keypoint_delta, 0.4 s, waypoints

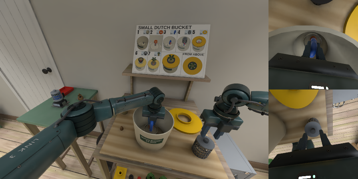R 327 385 265, 0 100 0, 98 0 -18, 42. L 101 451 391, 2 99 14, 98 0 -18, 17. Base. Camera 529, 0 51 86, 100 0 0

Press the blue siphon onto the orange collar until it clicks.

R500500500 L500515501492499500508500498 B500500500
